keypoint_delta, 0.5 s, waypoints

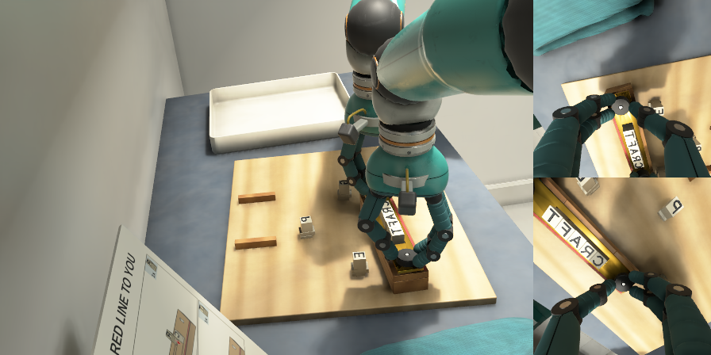R 110 460 726, 0 100 0, -81 0 59, 17, tips 0 -17 145, 12 17 147, -12 17 147. L 118 460 571, 0 100 0, -97 0 24, 17, tips 0 17 146, 12 -16 146, -12 -17 146. Base. Camera 526, -6 51 86, 99 11 0

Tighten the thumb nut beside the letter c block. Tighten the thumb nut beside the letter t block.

R499501500464500500533500499t500506498i500496499m500495499 L502500501531501512466500487t500492497i500504498m500505499 B500500500
